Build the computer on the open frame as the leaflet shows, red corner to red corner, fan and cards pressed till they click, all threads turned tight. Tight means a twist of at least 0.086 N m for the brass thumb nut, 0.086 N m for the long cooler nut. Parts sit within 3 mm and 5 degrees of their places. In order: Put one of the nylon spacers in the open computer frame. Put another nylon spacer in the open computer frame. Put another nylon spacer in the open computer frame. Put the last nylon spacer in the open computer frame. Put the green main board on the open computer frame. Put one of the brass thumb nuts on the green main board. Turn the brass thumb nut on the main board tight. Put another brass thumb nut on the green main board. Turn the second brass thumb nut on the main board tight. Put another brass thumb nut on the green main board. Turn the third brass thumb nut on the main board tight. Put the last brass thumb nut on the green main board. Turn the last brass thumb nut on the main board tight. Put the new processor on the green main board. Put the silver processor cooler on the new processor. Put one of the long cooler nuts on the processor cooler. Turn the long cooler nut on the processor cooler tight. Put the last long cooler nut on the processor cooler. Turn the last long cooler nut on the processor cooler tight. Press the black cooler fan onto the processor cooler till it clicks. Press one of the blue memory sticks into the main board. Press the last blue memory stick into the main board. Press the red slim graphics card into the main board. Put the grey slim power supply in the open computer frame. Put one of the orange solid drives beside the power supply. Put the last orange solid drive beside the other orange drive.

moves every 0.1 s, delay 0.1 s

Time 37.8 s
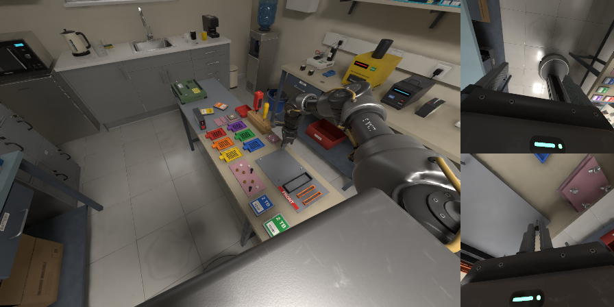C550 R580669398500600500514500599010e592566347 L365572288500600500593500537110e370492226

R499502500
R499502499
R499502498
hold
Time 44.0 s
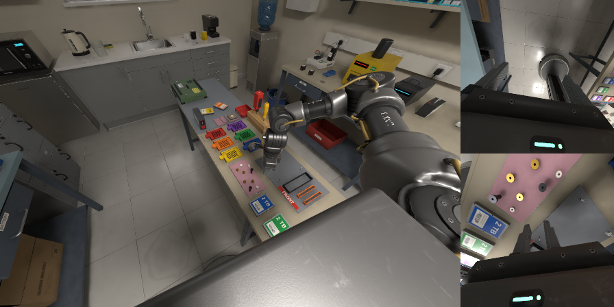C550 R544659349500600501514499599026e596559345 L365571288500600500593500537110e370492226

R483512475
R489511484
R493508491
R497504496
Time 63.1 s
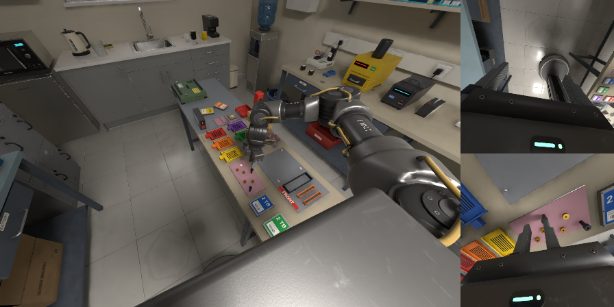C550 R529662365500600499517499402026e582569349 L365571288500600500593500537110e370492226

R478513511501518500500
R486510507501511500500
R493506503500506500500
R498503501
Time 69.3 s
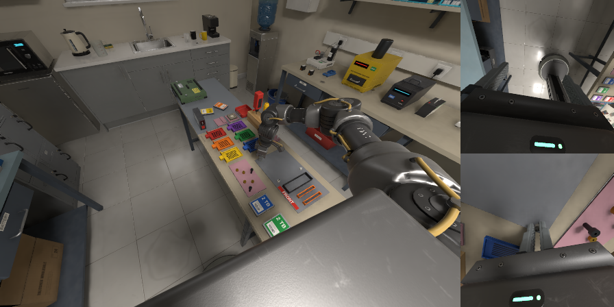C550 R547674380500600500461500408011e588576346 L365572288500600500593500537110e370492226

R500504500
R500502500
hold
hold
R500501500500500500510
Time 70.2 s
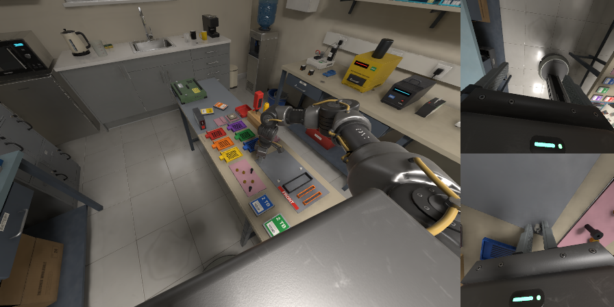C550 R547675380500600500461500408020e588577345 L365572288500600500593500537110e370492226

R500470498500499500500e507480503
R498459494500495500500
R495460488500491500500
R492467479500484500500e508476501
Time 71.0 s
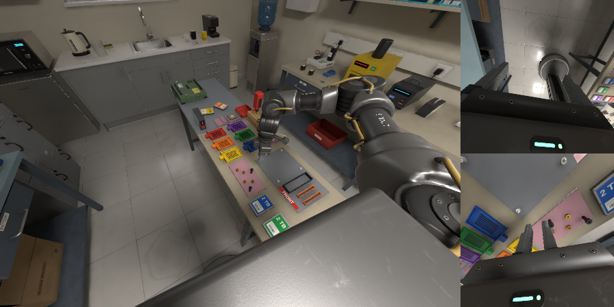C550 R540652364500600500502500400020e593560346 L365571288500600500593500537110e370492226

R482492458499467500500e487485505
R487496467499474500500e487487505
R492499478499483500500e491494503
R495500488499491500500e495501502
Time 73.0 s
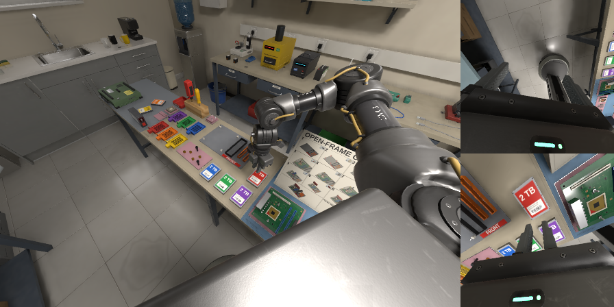C549 R533649347500600500549500413020e584554353 L366571289500600500593500537110e368492226

B476501475
R497501503 L496502502 B490501489
R495501504
hold
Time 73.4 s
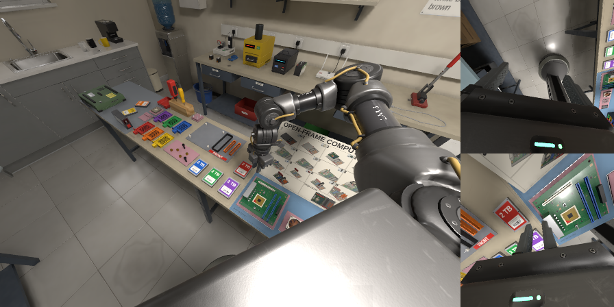C549 R532649347499600500549501413020e587554350 L365571288500600500593500537110e369492227

hold
hold
hold
R500501495500497500528 B500500500
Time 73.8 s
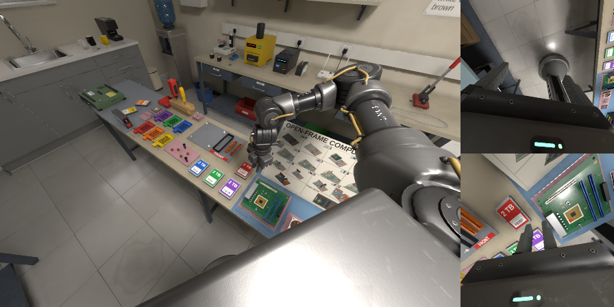C550 R533649347500600500549500413020e588554348 L365571288500600500593500537110e370492226

R496504492500494500500
R493509486500489500500
R492513479500484500500
R493516475500482500500
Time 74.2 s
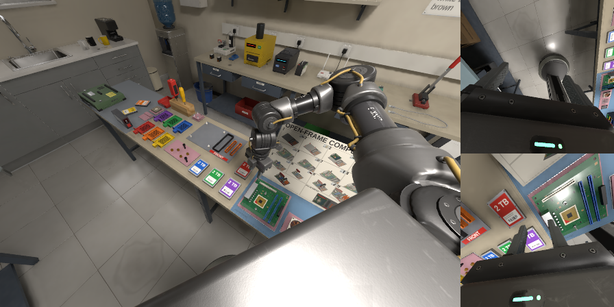C550 R531651342500600500560500420048e586555349 L365572288500600500593500537110e370492226

R493519475500482500500
R494520480500485500500
R495520485500488500500
R497515491500493501500
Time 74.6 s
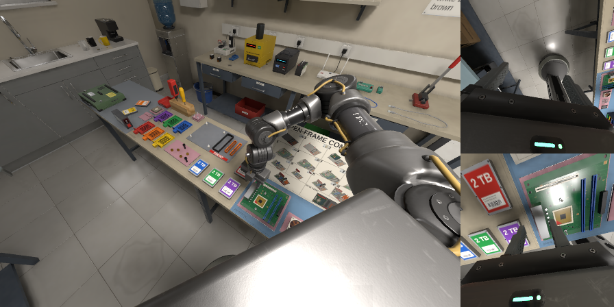C550 R528659333500600500577500437048e579562350 L365571288500600500593500537110e370492226

R498509495500497501500
R500504498500499500500
hold
hold
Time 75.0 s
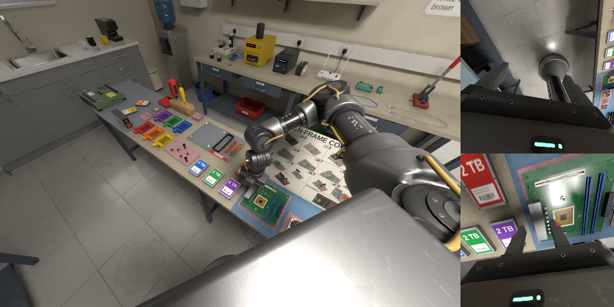C550 R527663331500600500580500440048e578566350 L365571288500600500593500537110e370492226

hold
R500502500
R501504499
R502508499
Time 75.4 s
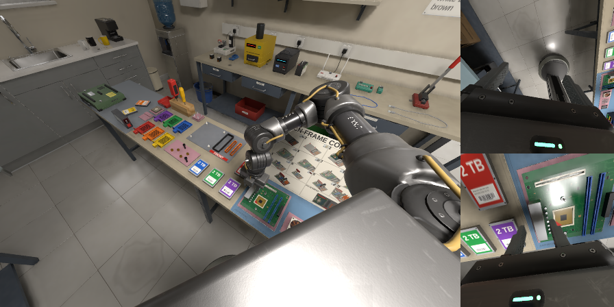C550 R527663331500600500580500440048e578566350 L365571288500600500593500537110e370492226

R502511499
R502513498
R501512499
R501510500
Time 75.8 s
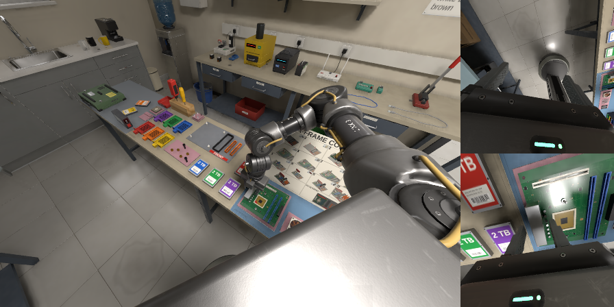C550 R528668330500600500580500440048e578570350 L365571288500600500593500537110e370492226

R500506500e496501500
Re497498501
hold
hold
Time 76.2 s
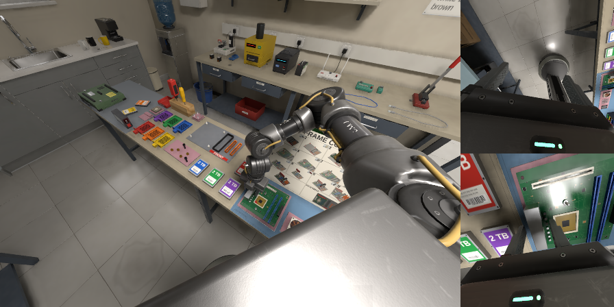C550 R528670330500600500580500440048e578571349 L365571288500600500593500537110e370492226

R500500500500500500460
R500500500500500500460
R500500500500500500460
R500500500500500500460
R500500500500500500469
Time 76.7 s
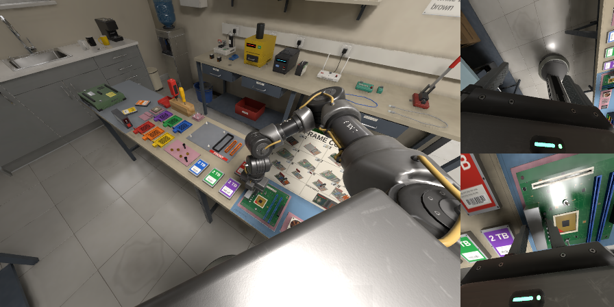C550 R528670330500600500580500440031e578571349 L365571288500600500593500537110e370492226

hold
hold
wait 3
R500482500
R500465500
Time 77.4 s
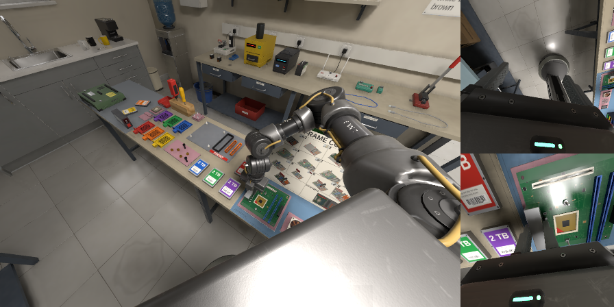C550 R528670330500600500580500440023e578571349 L365571288500600500593500537110e370492226

R500458502500501499500
R501458504500503499500
R501461507500504499500
R501467509500505500500
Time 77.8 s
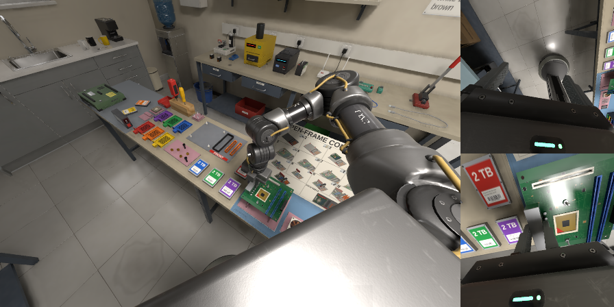C550 R528652332500600501578500438023e579559351 L365571288500600500593500537110e370492226

R501478510499506500500
R501487510499506500500
R500493508500504500500
R500497505500502499500
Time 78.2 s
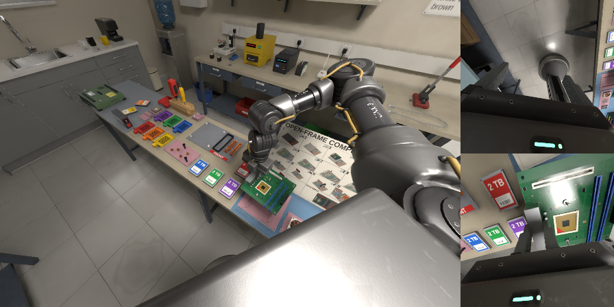C550 R529644336499600500573500432023e582552350 L365571288500600500593500537110e370492226

R500499502500501499500
hold
hold
hold
B503500504
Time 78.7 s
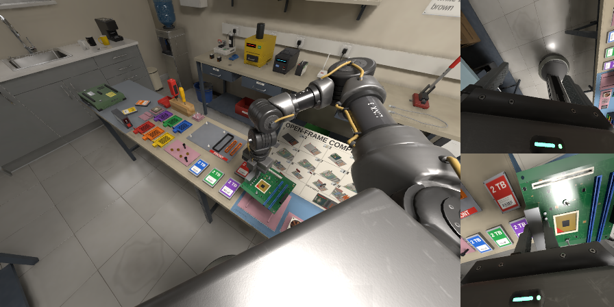C550 R529644337500600500572500431023e583551350 L365571288500600500593500537110e370492226

B513500515
B527501530
L496503502 B540502545
R494501504 B550502556
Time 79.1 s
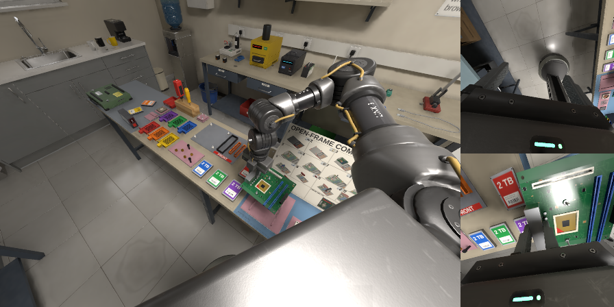C549 R528644337499600501572501431023e581552352 L365570289500600500593500537110e368492228

R495501503 B558503563
L496501501 B561504568
L499499497 B562504571
B557503564
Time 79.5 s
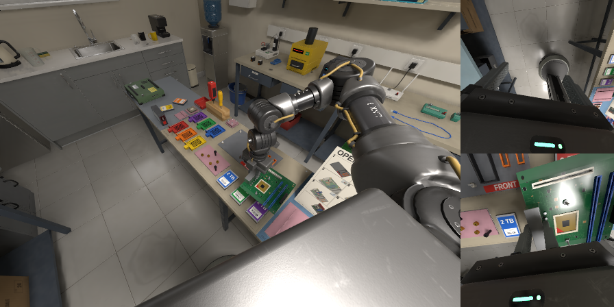C550 R528644336500600500572500431023e582551349 L365571288500600500593500537110e370492225

B551503557
B540502546
L502498498 B529501532
L504497496 B516501517
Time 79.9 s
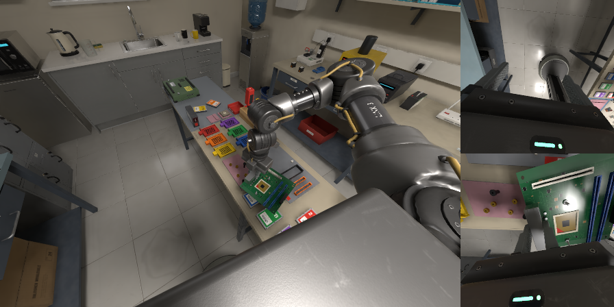C550 R529644336500600500572500431023e583551349 L365572287501600500593500537110e371492224

L505497497
R505497496
hold
hold
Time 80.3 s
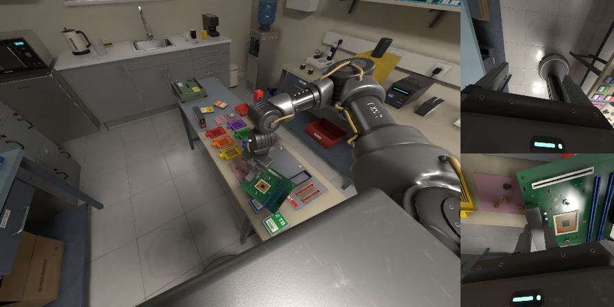C550 R529644336500600500572500431023e582551350 L365571288500600500593500537110e370492226

hold
hold
hold
R501499499
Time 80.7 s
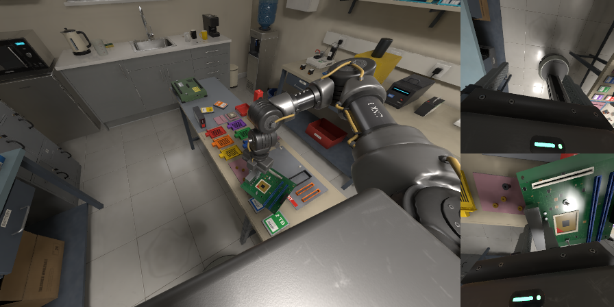C550 R529644336500600500572500431023e583551349 L365571288500600500593500537110e370492225

hold
hold
R502500505 B500500500
R505501510500502499500e505494499
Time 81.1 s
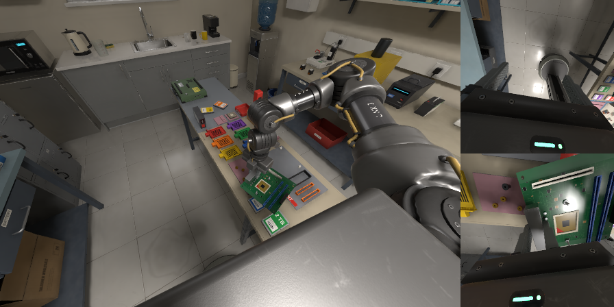C550 R528644337500600500572500431023e582552350 L365571288500600500593500537110e369492226

R512503519500504500500e512490497
R517504528500505500500e517495495
R521506535500505500500e521501494
R525508538499506500500e521505493
